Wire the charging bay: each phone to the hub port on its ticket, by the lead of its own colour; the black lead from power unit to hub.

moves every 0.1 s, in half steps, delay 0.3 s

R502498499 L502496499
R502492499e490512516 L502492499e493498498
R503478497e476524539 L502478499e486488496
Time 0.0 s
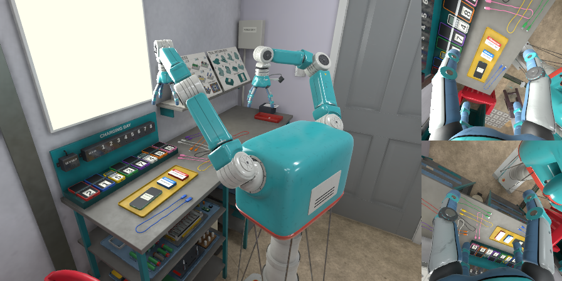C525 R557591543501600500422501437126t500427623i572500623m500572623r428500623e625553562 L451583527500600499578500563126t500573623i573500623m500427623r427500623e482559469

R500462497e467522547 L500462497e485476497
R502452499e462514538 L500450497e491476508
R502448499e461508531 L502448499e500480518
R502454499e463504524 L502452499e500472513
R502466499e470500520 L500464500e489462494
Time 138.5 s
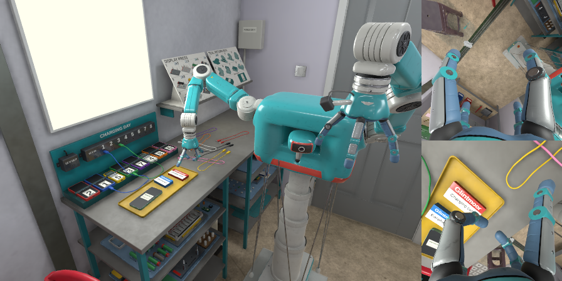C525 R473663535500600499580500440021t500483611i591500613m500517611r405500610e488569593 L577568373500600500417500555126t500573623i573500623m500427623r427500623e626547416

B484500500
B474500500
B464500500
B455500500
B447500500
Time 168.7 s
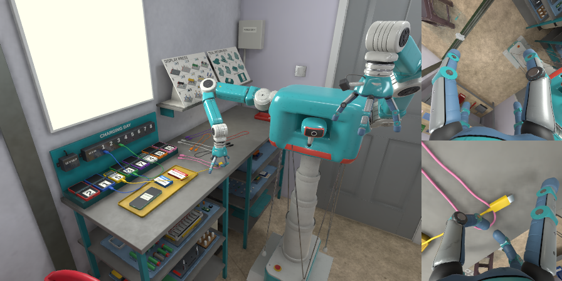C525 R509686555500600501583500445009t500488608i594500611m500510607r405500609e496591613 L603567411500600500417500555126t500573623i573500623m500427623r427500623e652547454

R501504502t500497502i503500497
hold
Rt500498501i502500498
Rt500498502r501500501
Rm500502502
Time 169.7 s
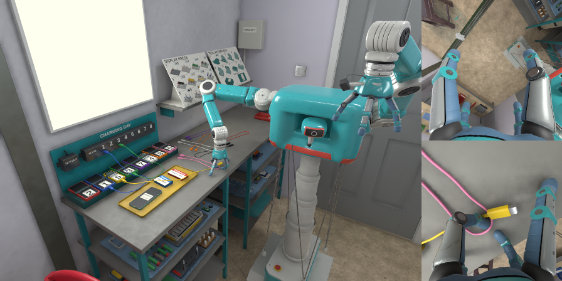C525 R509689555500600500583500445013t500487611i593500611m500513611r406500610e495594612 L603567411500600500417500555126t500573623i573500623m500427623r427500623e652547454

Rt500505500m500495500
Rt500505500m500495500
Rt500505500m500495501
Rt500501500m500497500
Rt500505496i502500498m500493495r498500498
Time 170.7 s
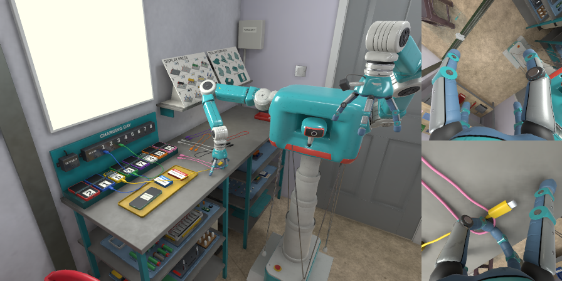C525 R509689555500600500583500445000t500495612i591500613m500507612r407500612e495594612 L603567411500600500417500555126t500573623i573500623m500427623r427500623e652547454

Ri494500504r505500504
R501500502r506500504
hold
hold
Ri494500504
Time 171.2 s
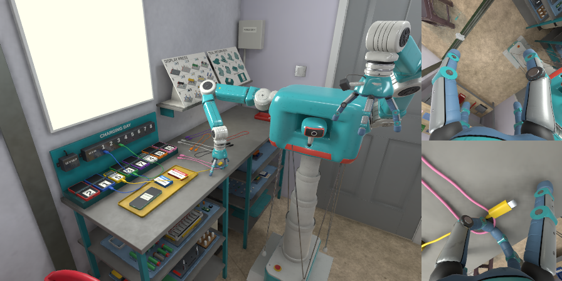C525 R509688555500600500583500445000t500495612i589500614m500507612r410500614e495594612 L603567411500600500417500555126t500573623i573500623m500427623r427500623e652547454

R501498502r506500504
R503492503
R504488505
R505486506i495500503r506500503
R505484503r505500503
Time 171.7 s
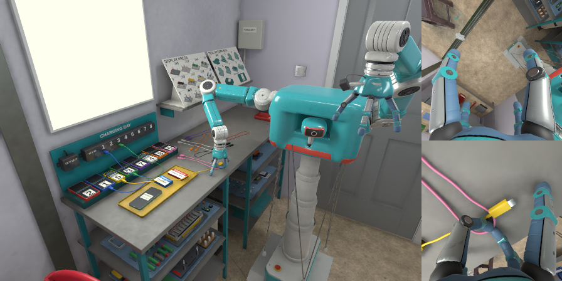C525 R510688555500600500583500445000t500495612i587500616m500507612r413500616e495593612 L603567411500600500417500555126t500573623i573500623m500427623r427500623e652547454

R504488502i497500502r504500502
Ri497500501r504500502
Ri498500501
Rr503500501
Ri498500501 B499500500
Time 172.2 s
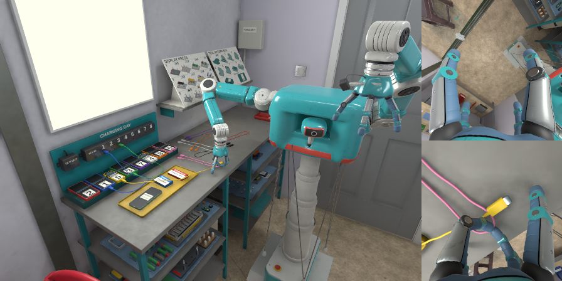C525 R510685556500600500583500445000t500495612i581500620m500506612r420500620e496591614 L603567411500600500417500555126t500573623i573500623m500427623r427500623e652547454

Rr502500501 B491500500
B476500500
B462500501
Ri499500500 B454500501
B454500501
Ri499500500 B459500501
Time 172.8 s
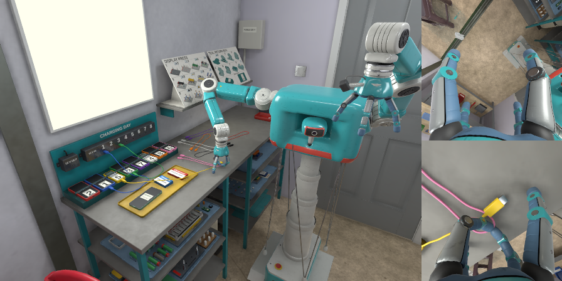C525 R513686559500600501583500445000t500495612i578500621m500506612r424500622e499591618 L605568414500600501417500555126t500573623i573500623m500427623r427500623e654547458

Ri499500500 B471500501
hold
hold
hold
hold
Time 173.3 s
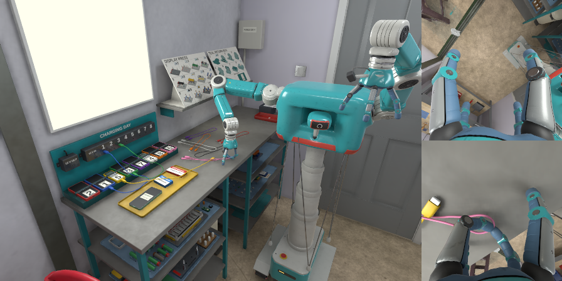C525 R526685578500600500583500445000t500495612i576500621m500507612r425500622e511591636 L618567434500600500417500555126t500573623i573500623m500427623r427500623e666547476

hold
hold
hold
hold
hold
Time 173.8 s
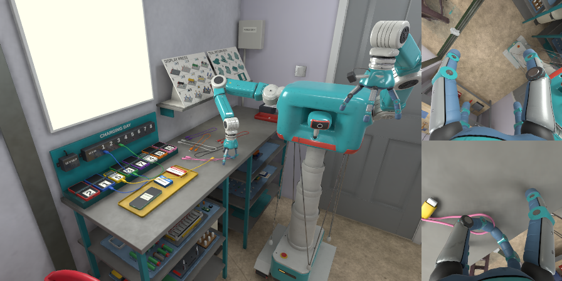C525 R526685579500600500584500445000t500495612i575500622m500507612r425500622e511591636 L619567434500600500417500555126t500573623i573500623m500427623r427500623e667547477

hold
hold
R502498493
R505498485
R509498477
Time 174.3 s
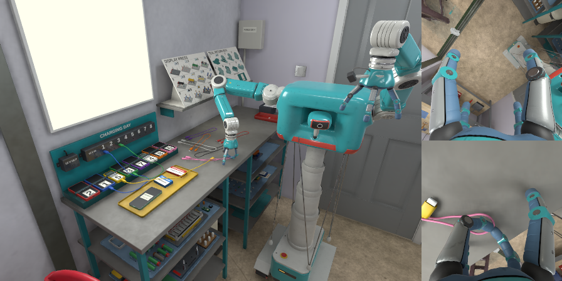C525 R526685578500600500584500445000t500495612i575500622m500507612r425500622e511591636 L618567434500600500417500555126t500573623i573500623m500427623r427500623e667547477

R511496467
R511498461
R513500460
R513502457
R513502457
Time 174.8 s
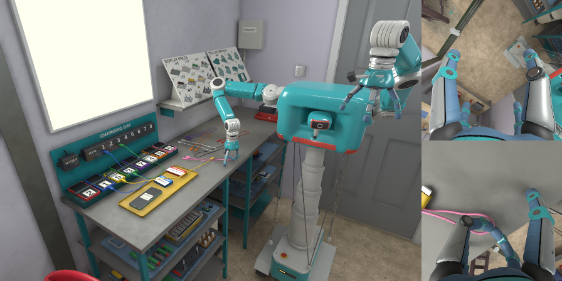C525 R527685573500600500584500445000t500495612i575500622m500507612r425500622e509595632 L618567434500600500417500555126t500573623i573500623m500427623r427500623e667547477

R511504461
R511504467
R509502474
R507502484
R505502493i499500501
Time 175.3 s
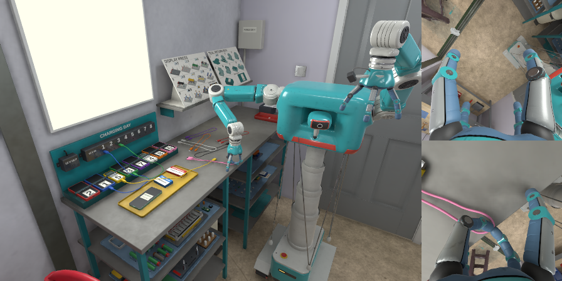C525 R530686562500600500584500445000t500495612i576500621m500507612r424500622e507602622 L618567434500600500417500555126t500573623i573500623m500427623r427500623e667547477

R502500499
hold
hold
hold
Rt500510492
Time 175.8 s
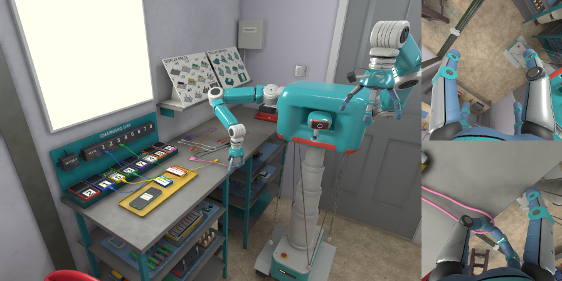C525 R532687557500600500584500445000t500495612i576500621m500507612r424500622e506605618 L618567434500600500417500555126t500573623i573500623m500427623r427500623e667547477

Rt500505495i504500498m500491492r495500497
Rt500495498i514500492m500502497r491500495
Rt500488499i512500493m500510499r483500490
Rt500488500i513500491m500512500r486500491
Ri510500492r489500492
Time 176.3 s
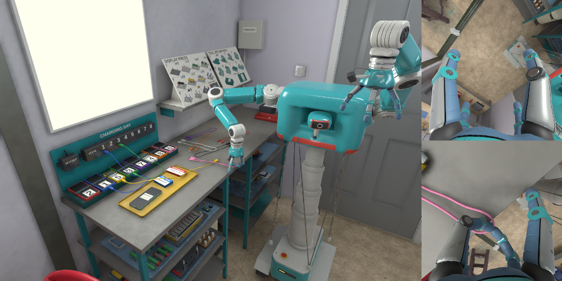C525 R532687557500600500584500445000t500495612i576500622m500507612r424500622e506605618 L618567434500600500417500555126t500573623i573500623m500427623r427500623e667547477

Ri508500494r496500496
Rm500502500
Rr497500497
hold
hold
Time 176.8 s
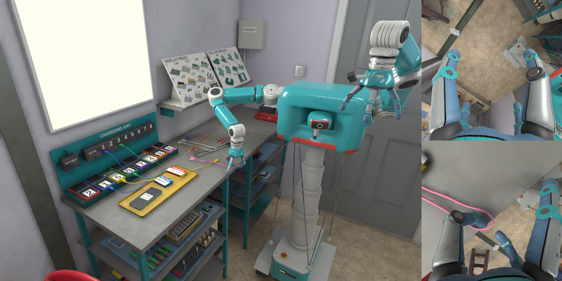C525 R532687557500600500584500445022t500482611i594500610m500518611r407500611e506605618 L618567434500600500417500555126t500573623i573500623m500427623r427500623e667547477

R501496502
R501492502
R500484500
R498476501
R490470503500502500500
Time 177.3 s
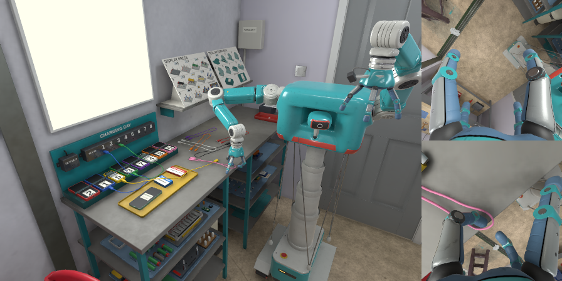C525 R532687557500600500584500445023t500482611i596500609m500518611r404500608e506605618 L618567434500600500417500555126t500573623i573500623m500427623r427500623e667547477

R481468506
R461474510500506500500
R442480513500510500500
R431486515499510498500
R425490514499510498500
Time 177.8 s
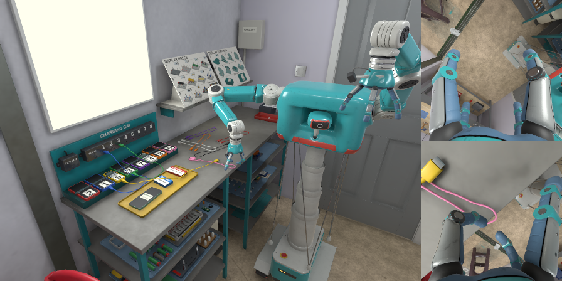C525 R529681558500600500583500444023t500482611i596500609m500518611r404500608e506601620 L618567434500600500417500555126t500573623i573500623m500427623r427500623e667547477

R425494514500510500500
R430498513500510500500e502486506
R433500510498510501500
R438498511500508503500
R455500509501506502500
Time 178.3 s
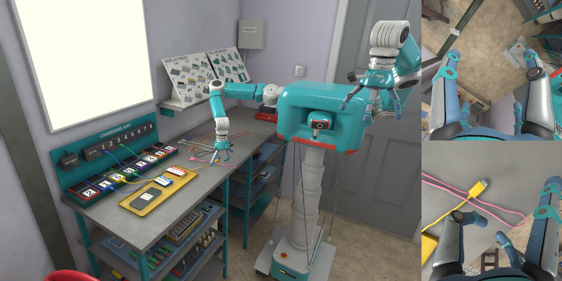C525 R511678561501600500577500437023t500482611i596500609m500518611r404500608e508595627 L618567434500600500417500555126t500573623i573500623m500427623r427500623e667547477

R468498506500504500500
R484498503
hold
hold
hold
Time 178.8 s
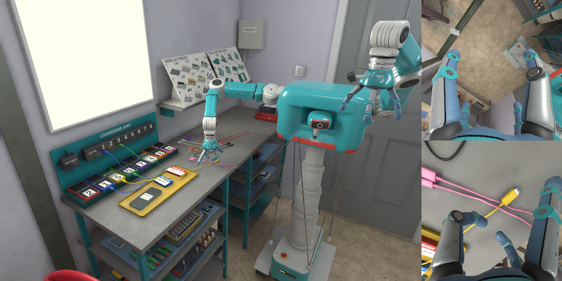C525 R496679563500600500573500432023t500482611i596500609m500518611r404500608e508594627 L618567434500600500417500555126t500573623i573500623m500427623r427500623e668546476

hold
hold
hold
hold
hold
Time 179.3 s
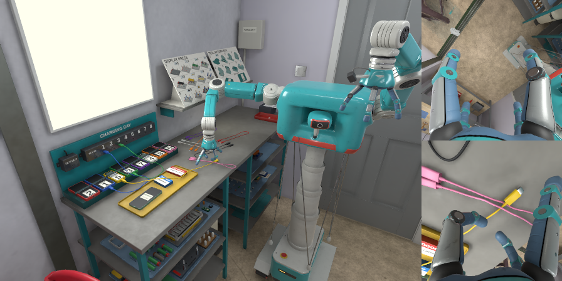C525 R495679563500600500573500431023t500482611i596500609m500518611r404500608e508594627 L618567434500600500417500555126t500573623i573500623m500427623r427500623e668546476

R503508503t500501499m500499499
R502520506t500504498i499500501m500495497r502500502
R502528506t500501500i500500499m500499500r499500500
R502530506t500503499i499500501m500495498r502500502
R501526504t500506497i497500503m500492496r505500504
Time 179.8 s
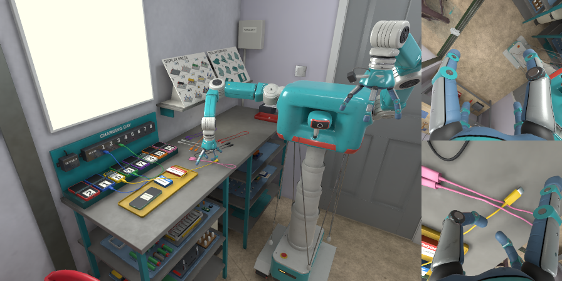C525 R495680563500600500573500431023t500482611i596500609m500518611r404500608e508595627 L618567434500600500417500555126t500573623i573500623m500427623r427500623e668546476

R501520502t500500501i502500498m500500501r500500499
R501514502t500502499i501500499m500497499r499500499
R501510502t500498502i503500497m500504503r495500495
hold
R501500502i501500499
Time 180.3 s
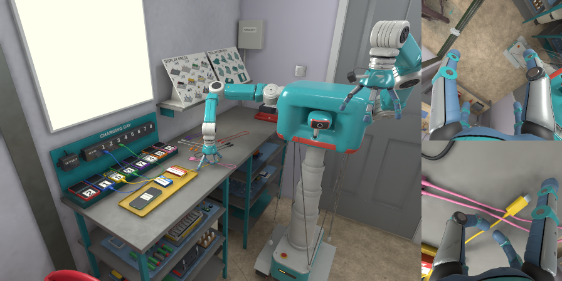C525 R496687564500600500573500431010t500487609i594500611m500511608r409500613e508599626 L618567434500600500417500555126t500573623i573500623m500427623r427500623e668546476

Rr496500496
Rr495500495
hold
Rr495500495
R500500500r497500497
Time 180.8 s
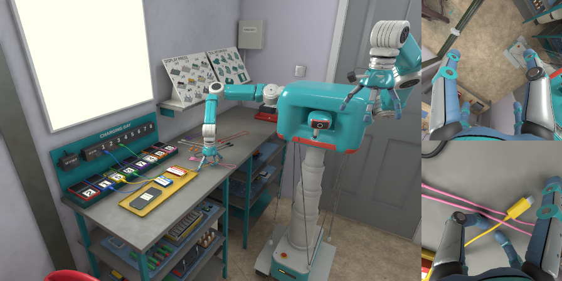C525 R496689564500600500573500431016t500486611i596500608m500515610r407500612e507599626 L618567434500600500417500555126t500573623i573500623m500427623r427500623e668546476

Rt500500501r498500498
Rt500499501m500500501
Rr497500497
hold
Rt500499501r496500496
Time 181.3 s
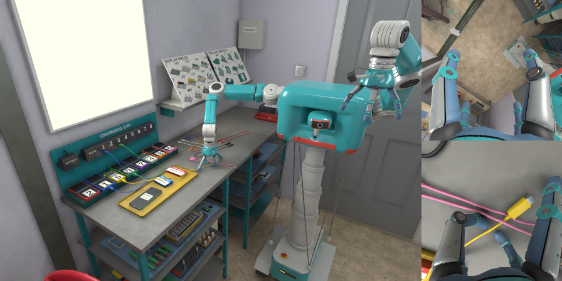C525 R496689564500600500573500431016t500486610i596500608m500515610r406500611e507600626 L619567434500600500417500555126t500573623i573500623m500427623r427500623e668546476

hold
Rt500503501m500496501
Rt500504501r497500497
Rt500504500m500495500
R500500503t500505500m500495500
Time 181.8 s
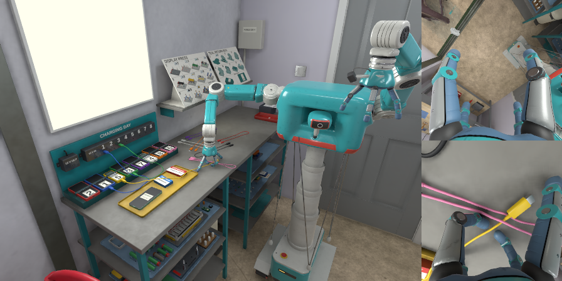C525 R496689564500600500573500431016t500485611i596500608m500514611r406500611e507600626 L619567434500600500417500555126t500573623i573500623m500427623r427500623e668546476

Rt500505500m500495500r497500498
Rt500504500m500495500
Rt500505500m500495500
Rt500505500m500495501
R501500502t500502499m500497499
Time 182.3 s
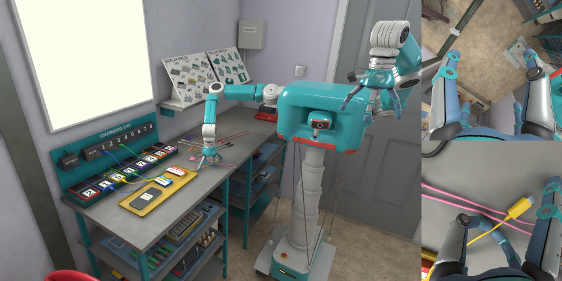C525 R496689564500600500573500431002t500492611i596500608m500508611r406500611e507599626 L618567434500600500417500555126t500573623i573500623m500427623r427500623e668546476

Rt500506496i497500502m500491494r503500502
R501502502t500509492i495500504m500486489r505500504
R501500502t500510492i495500504m500485488r505500504
R501498502i495500504r505500504
Ri495500504m500487490r505500504
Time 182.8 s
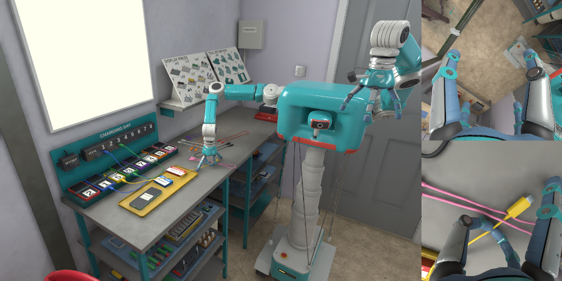C525 R496689564500600500573500431000t500494612i595500609m500507612r405500609e507599626 L619567434500600500417500555126t500573623i573500623m500427623r427500623e668546476

R501498502i495500504r505500504
R501500502i494500504r505500504
Rr506500504
hold
Ri494500504
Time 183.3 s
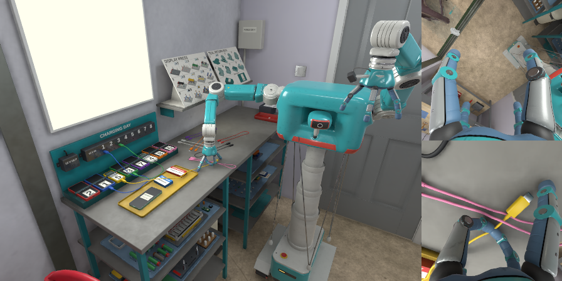C525 R496689564500600500573500431000t500496611i590500613m500504611r409500613e507599626 L619567434500600500417500555126t500573623i573500623m500427623r427500623e668546476

Rr506500504
hold
R501498502
R501494502
R500492500i494500504r506500504
R500484500i494500503r506500504
R500478500i494500503r506500503
R502478499i494500503r506500503
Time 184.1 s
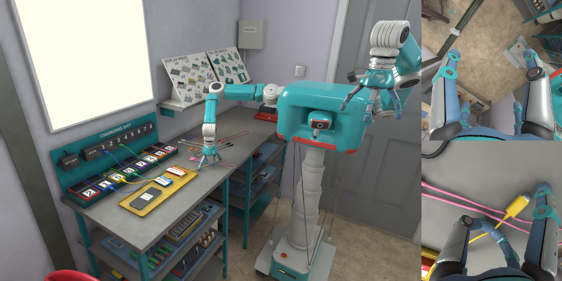C525 R496688564500600500573500431000t500496611i587500615m500504611r412500615e507599626 L618567434500600500417500555126t500573623i573500623m500427623r427500623e668546476

R502482499
R502488499i496500502r505500502
Ri496500502r504500502
hold
hold
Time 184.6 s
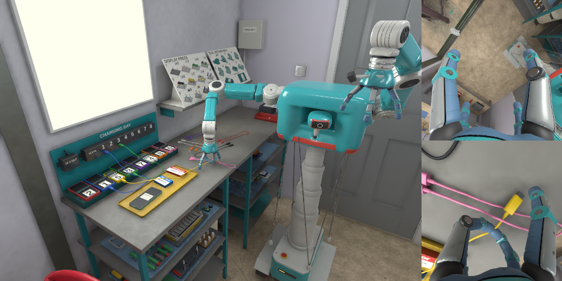C525 R496684564500600500573500431000t500496611i579500620m500504611r421500620e508597627 L618567434500600500417500555126t500573623i573500623m500427623r427500623e668546477

R500498494500498500500
R500496487
R499494477500496500500
R498494470500492500500
R497494466500492500500
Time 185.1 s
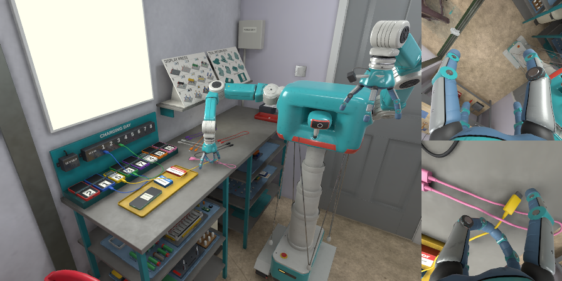C525 R496684563500600500573500432000t500496611i575500622m500504611r424500622e508597626 L618567434500600500417500555126t500573623i573500623m500427623r427500623e668546476

R497492463500492500500
R499494462501490502500
R500496460501490502500
R500500460500490500500
R500500460497488500500
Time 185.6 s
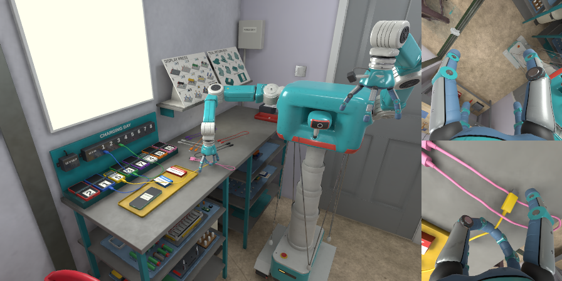C525 R495683554500600500578500437000t500496611i575500622m500504611r425500622e506600620 L618567434500600500417500555126t500573623i573500623m500427623r427500623e668546476

R501502465498490501500
R502502469500490500500
R503500476500492500500
R501498483500496500500
R502498493500498500500
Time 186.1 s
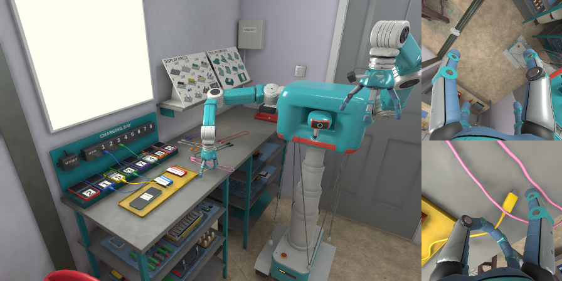C525 R495684543500600500584500445000t500496611i575500622m500504611r425500622e505605611 L618567434500600500417500555126t500573623i573500623m500427623r427500623e668546476

hold
hold
hold
R501488502
R501478502
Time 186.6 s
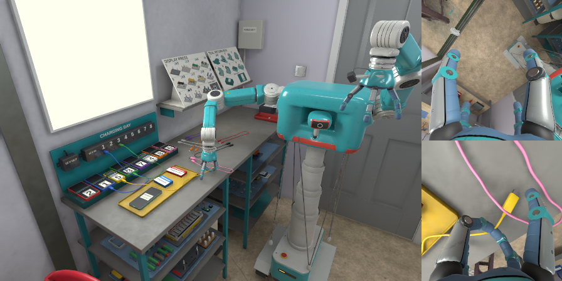C525 R495684540500600500585500448000t500496611i575500622m500504611r425500622e505606607 L618567434500600500417500555126t500573623i573500623m500427623r427500623e668546476

R504466502
R504458502
R503456497
R500458494
R499464493
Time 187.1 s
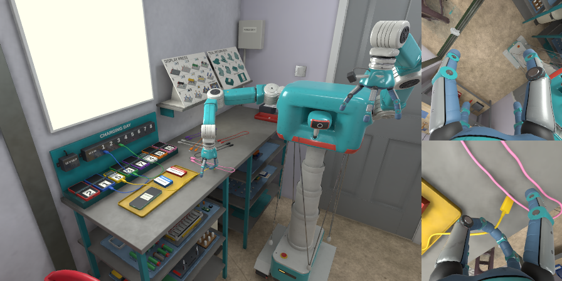C525 R495679540500600500585500448000t500496611i575500622m500504611r425500622e505604608 L618567434500600500417500555126t500573623i573500623m500427623r427500623e668546476

R499474496
R499486498
hold
hold
hold
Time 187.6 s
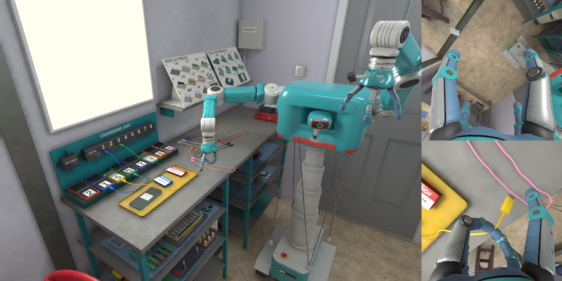C525 R495670538500600500585500448000t500496611i575500622m500504611r425500622e505600608 L618567434500600500417500555126t500573623i573500623m500427623r427500623e668546476

R500504497498504501500
R498514491498508501500
R494524487500512500500
R492532481500516500500
R490538477500518500500
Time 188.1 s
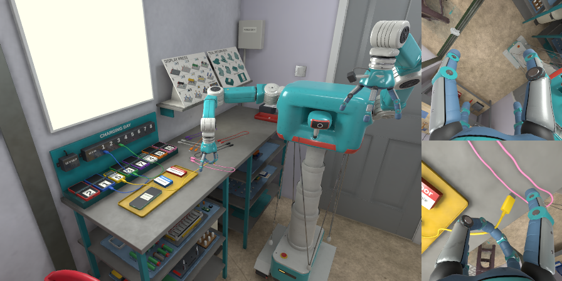C525 R495671537500600500584500446000t500496611i575500622m500504611r425500622e505600607 L618567434500600500417500555126t500573623i573500623m500427623r427500623e668546476

R491540474500520500500
R490538477498520501500
R492536481498518501500
R494528484500514500500
R497516490500508500500
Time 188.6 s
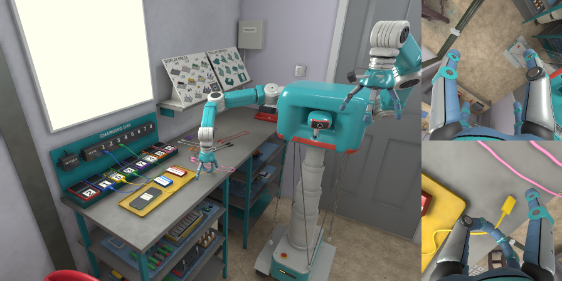C525 R492681531500600500575500433000t500496611i575500622m500504611r425500622e506607600 L618567434500600500417500555126t500573623i573500623m500427623r427500623e668546476

R499506496498504501500
hold
hold
hold
hold
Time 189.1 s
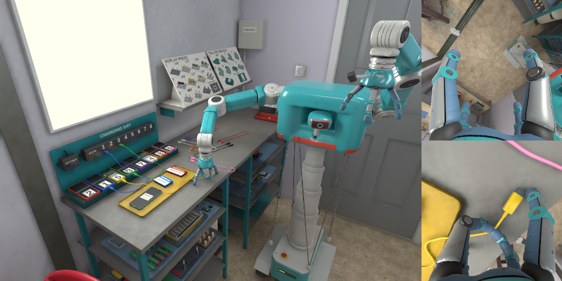C525 R491687528499600499568500427000t500496611i576500621m500504611r424500622e507611595 L619567434500600500417500555126t500573623i573500623m500427623r427500623e668546476

hold
R501498502
hold
hold
hold
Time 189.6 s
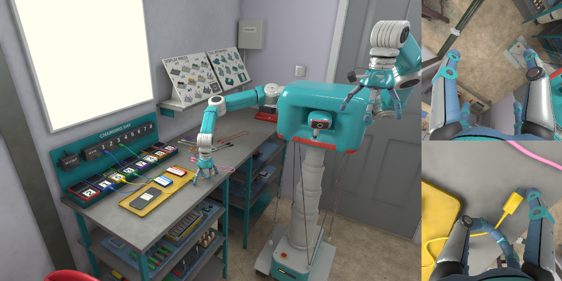C525 R491687528499600499568500427000t500496611i577500621m500504611r424500622e507611595 L619567434500600500417500555126t500573623i573500623m500427623r427500623e668546476

R501498502
hold
hold
hold
hold
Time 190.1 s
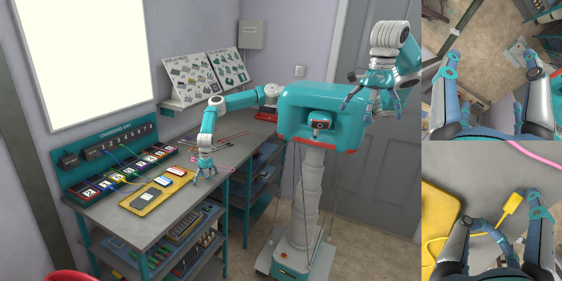C525 R491687528499600499568500427000t500496611i576500621m500504611r424500622e507611595 L618567434500600500417500555126t500573623i573500623m500427623r427500623e668546476

Rt500506495i501500500m500490492r498500499
Rt500497498i507500497m500501497r492500496
Rt500488501i515500491m500511500r487500493
Rt500486501i516500489m500515501r488500493
Rt500487501i513500490m500515501r489500492
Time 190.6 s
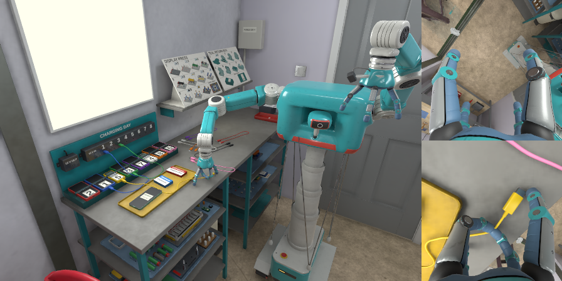C525 R491687528499600499568500427000t500495611i577500621m500504611r424500621e507611595 L618567434500600500417500555126t500573623i573500623m500427623r427500623e668546476

Rt500494500m500508501r491500493
Rt500499500r493500494
hold
hold
R501500502
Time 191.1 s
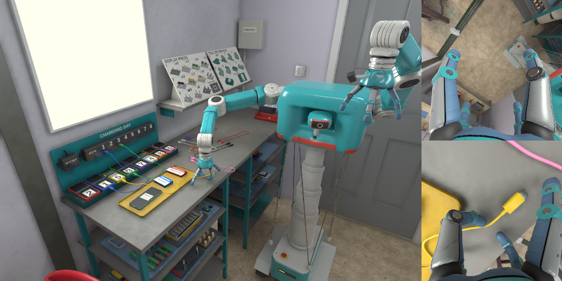C525 R491687528499600499568500427026t500480611i595500609m500519611r407500611e507611595 L618567434500600500417500555126t500573623i573500623m500427623r427500623e668546476

hold
R501496502
R501488502
R501480502
R502470506500496500500
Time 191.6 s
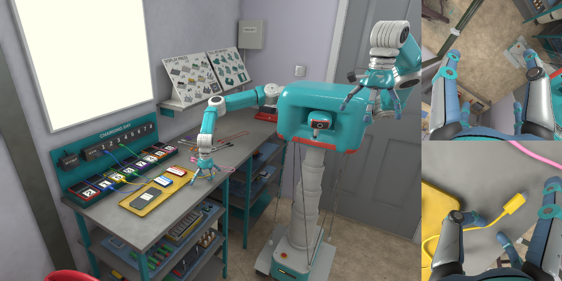C525 R491687528499600499568500427025t500481611i596500609m500520611r404500608e507612595 L618567434500600500417500555126t500573623i573500623m500427623r427500623e668546476

R506462513500488500500
R512462524500478500500
R520464536500466500500
R521470540502462499500
R517478535502468499500
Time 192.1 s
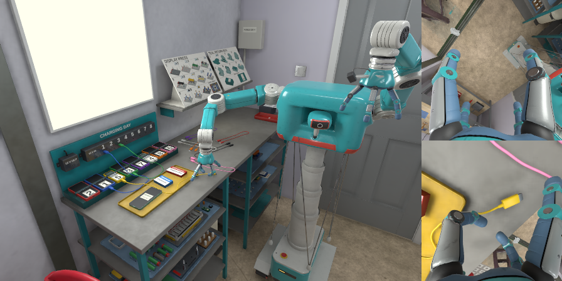C525 R492681529499600499573500431025t500481611i596500609m500520611r404500608e506608597 L618567434500600500417500555126t500573623i573500623m500427623r427500623e668546476

R511486522500480500500
hold
hold
hold
hold
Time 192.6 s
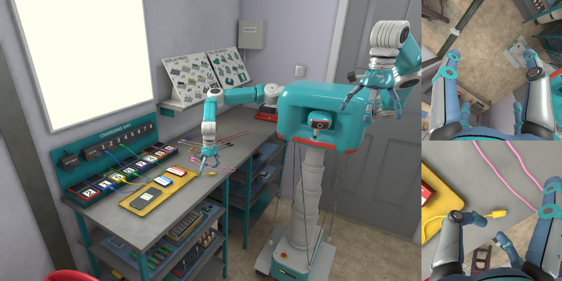C525 R496675537500600500588500453025t500481611i596500609m500520611r404500608e505603607 L618567434500600500417500555126t500573623i573500623m500427623r427500623e668546476

R504506502500518500500
R510518502500538500500
R515528503500556500500
R517532504500566500500
R514534504500558500500
R510532502500542500500
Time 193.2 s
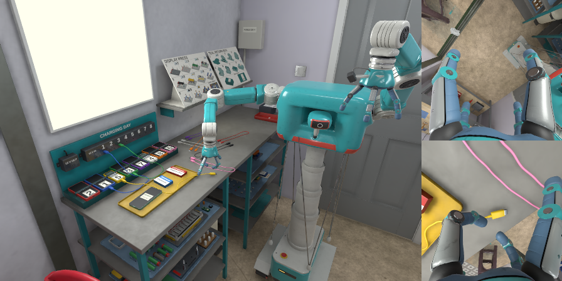C525 R497677537500600500581500441025t500481611i596500609m500520611r404500608e505604606 L618567434500600500417500555126t500573623i573500623m500427623r427500623e668546476

R504528502500524500500
R501522502
R501516502
R501508502
R501502502
